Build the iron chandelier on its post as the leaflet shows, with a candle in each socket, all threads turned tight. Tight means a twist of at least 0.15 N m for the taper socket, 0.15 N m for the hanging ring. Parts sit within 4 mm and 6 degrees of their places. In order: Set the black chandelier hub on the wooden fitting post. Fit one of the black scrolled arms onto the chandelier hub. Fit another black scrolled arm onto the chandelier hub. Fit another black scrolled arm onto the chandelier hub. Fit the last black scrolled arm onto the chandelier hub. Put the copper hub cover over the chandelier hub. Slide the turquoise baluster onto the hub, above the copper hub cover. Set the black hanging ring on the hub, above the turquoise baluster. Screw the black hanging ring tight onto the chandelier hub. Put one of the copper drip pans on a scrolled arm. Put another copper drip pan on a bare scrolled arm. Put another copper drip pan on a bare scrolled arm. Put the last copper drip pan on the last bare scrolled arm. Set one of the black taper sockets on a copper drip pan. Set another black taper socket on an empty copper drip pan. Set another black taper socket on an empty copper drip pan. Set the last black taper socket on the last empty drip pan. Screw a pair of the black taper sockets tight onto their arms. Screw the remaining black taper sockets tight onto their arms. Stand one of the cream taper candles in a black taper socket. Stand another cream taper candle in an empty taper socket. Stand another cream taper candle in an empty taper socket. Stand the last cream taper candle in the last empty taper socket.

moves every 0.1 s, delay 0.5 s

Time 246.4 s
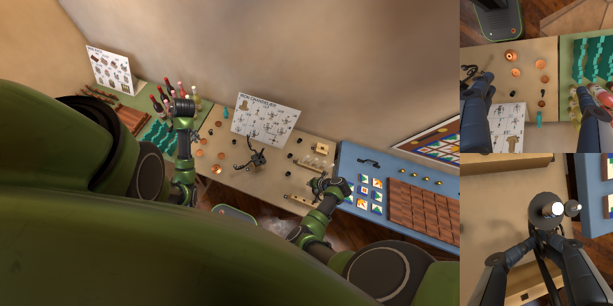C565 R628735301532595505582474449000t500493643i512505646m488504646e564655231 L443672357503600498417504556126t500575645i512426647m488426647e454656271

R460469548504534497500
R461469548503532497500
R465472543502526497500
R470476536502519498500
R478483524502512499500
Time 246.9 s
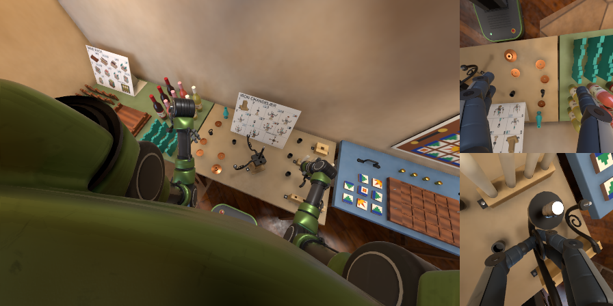C565 R614723319536593494556473421000t500493643i512505646m488504646e562655233 L443672357503600498417504556126t500575645i512426647m488426647e454656271

R487489513
hold
hold
hold
hold
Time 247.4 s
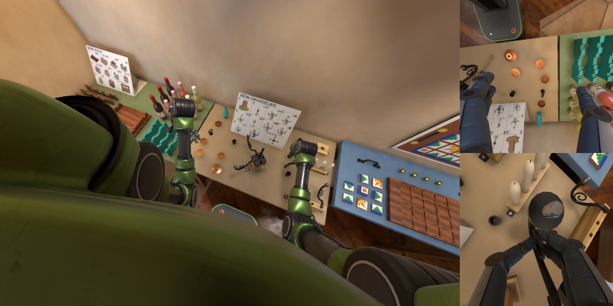C565 R600713335536592484524475406000t500493643i512505646m488504646e562653244 L443673356503600498417504556126t500575645i512426647m488426647e454656271

B500501500
R500499499 B501508500
B504521500
B506535500
B507544500
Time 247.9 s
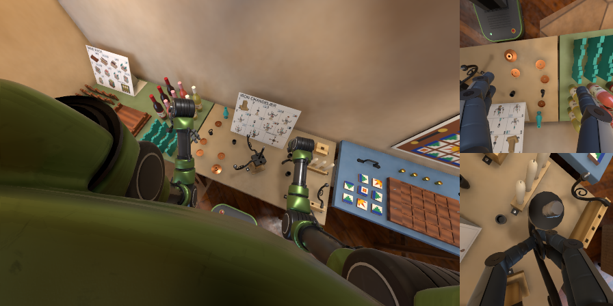C565 R599712337535592484522475406000t500493643i512505646m488504646e562653245 L443672357503600498417504556126t500575645i512426647m488426647e454656271

R493498503499500499500 B507548500
B507545500
B506536500
B504522500
Ri500483491
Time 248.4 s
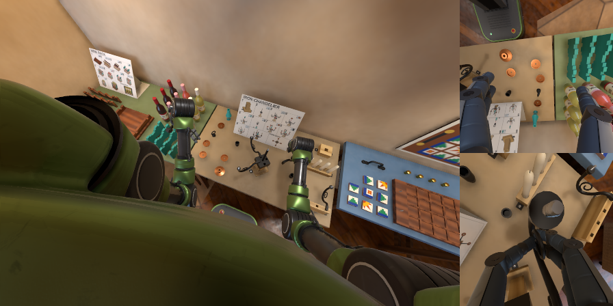C565 R597712338535592484523476406000t500493643i512505646m488504646e559653247 L441672357503600498417503556126t500575645i512426647m488426647e451656273

hold
hold
hold
hold
hold
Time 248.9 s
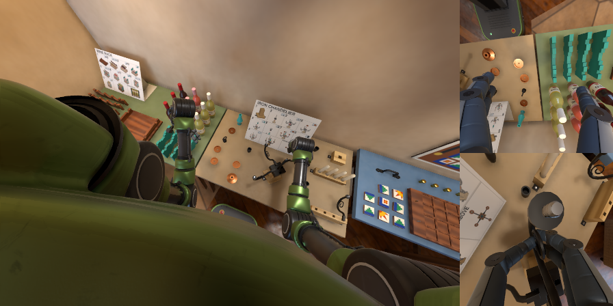C566 R601712335536592483522474406000t500493643i512505646m488504646e565653243 L445673355504600498417504556126t500575645i512426647m488426647e457656269

hold
hold
hold
hold
hold
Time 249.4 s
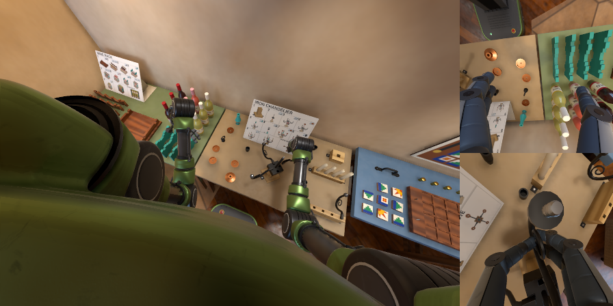C565 R599712337535592484522475406000t500493643i512505646m488504646e562653245 L443672357503600498417504556126t500575645i512426647m488426647e454656271

hold
hold
R498505502t500516492m500483490
R498513504
R498518501
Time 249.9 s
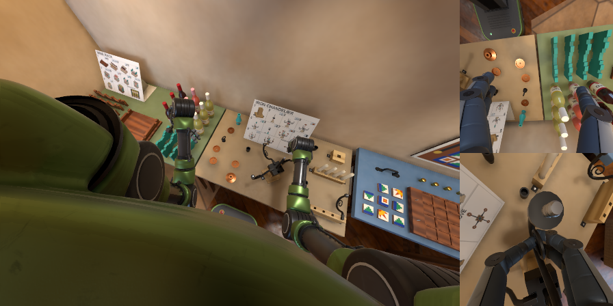C565 R599712337535592484522475406000t500493643i512505646m488504646e561653246 L443672357503600498417504556126t500575645i512426647m488426647e453656271

R498519497
R498514495
hold
hold
hold
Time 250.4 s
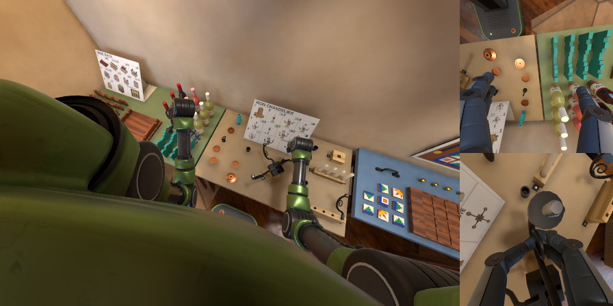C565 R599715338536592483522475406000t500493643i512505646m488504646e562653246 L443672357503600498417504556126t500575645i512426647m488426647e454656271

hold
hold
hold
hold
R501503499
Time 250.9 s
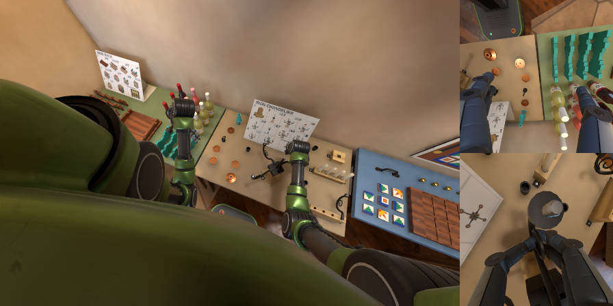C565 R598719337536592484522475406000t500493643i512505646m488504646e562653246 L443672357503600498417504556126t500575645i512426647m488426647e454656271

R501507499500500499500
R501508499
R500506499
R500504500
R500503499
R500503499
R500503499
R500503499
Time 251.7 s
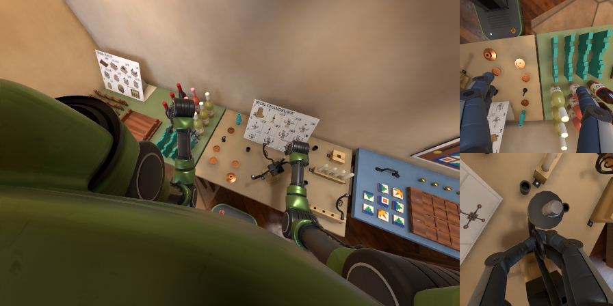C565 R598722337536592483522474406000t500493643i512505646m488504646e562653246 L443672357503600498417504556126t500575645i512426647m488426647e454656271

R500504499
R500505499
R500507499
R500509499500500502500
R500510499
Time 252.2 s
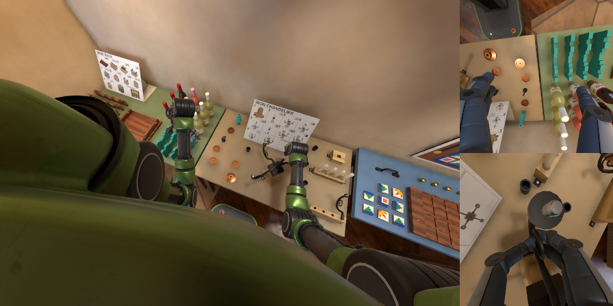C565 R598723337536592484522474406000t500493643i512504646m488504646e562653247 L443672357503600498417504556126t500575645i512426647m488426647e454656271

R500511499499500503500
R500510499
R500508499499500502500
R500506499
R500503499500500501500
